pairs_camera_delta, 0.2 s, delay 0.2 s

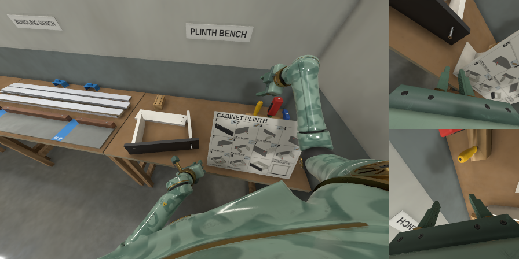R 318 -207 619, -12 -9 99, -22 97 6, 70. L 14 167 632, 31 -15 94, 85 -39 -35, 22. Base. Head -20 51. Camera 674, 0 -63 -78

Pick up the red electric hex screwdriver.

R: position x=+59 y=+5 z=+7 rotation rx=-5.8 ry=+3.3 rz=+29.8 grip=+4 | L: position x=+0 y=+0 z=+0 | base forward=+0 left=+0 turn_left=+0.0
